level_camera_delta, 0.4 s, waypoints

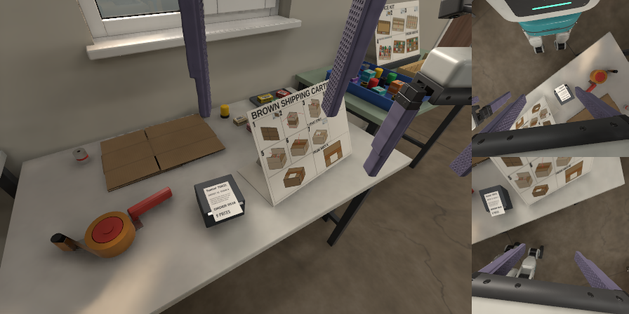R 280 240 237, 0 100 0, 100 0 0, 128. L 36 120 218, 0 100 0, -100 0 0, 128. Base. Head 0 43. Camera 575, 0 68 73, 100 0 0

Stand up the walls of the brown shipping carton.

R500500499 L500499499500500500500 B568497453
